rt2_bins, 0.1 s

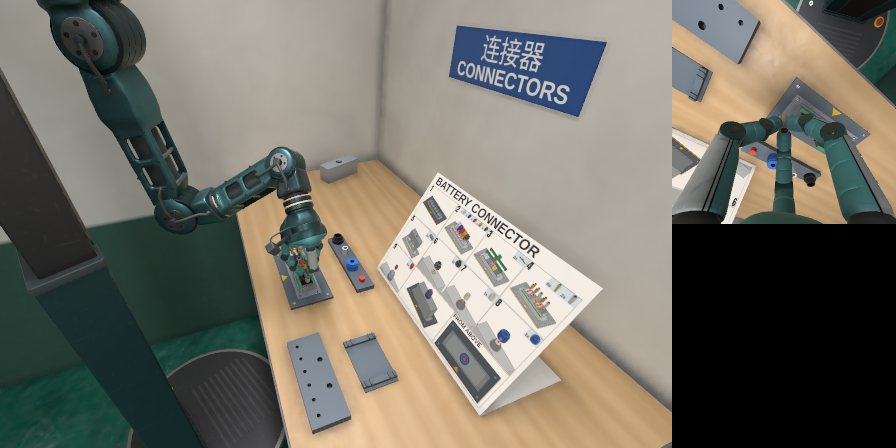R 263 -261 910, -1 -1 -100, 31 95 -1, 7, tips 0 -11 151, 10 6 152, -11 6 152. Base. Camera -83 -735 1432, 56 60 -56, 72 -69 -2

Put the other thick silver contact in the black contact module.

0 133 136 127 128 128 131 255 128 128 128 128 128 128 128 128 128 128 128 128
